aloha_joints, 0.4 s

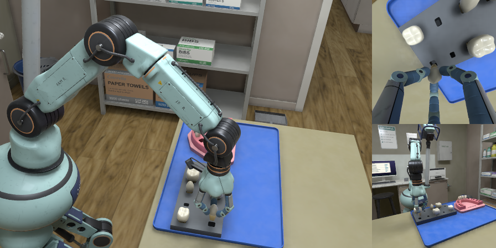R joints 30 30 89 6 52 -47, 454 -272 90, 0 -1 -100, 97 25 0, 22, tips 0 -17 146, 17 10 146, -17 10 147. Torso joints 228. Base. Camera 246 -971 905, 13 80 -59, 99 -13 5
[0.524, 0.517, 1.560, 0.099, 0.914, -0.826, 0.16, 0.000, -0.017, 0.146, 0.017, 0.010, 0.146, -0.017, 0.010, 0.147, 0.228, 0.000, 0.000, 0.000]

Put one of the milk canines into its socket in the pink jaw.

[0.409, 0.417, 1.611, 0.079, 0.959, -0.550, 0.05, 0.000, -0.011, 0.144, 0.010, 0.006, 0.143, -0.008, 0.004, 0.143, 0.228, 0.000, 0.000, 0.000]
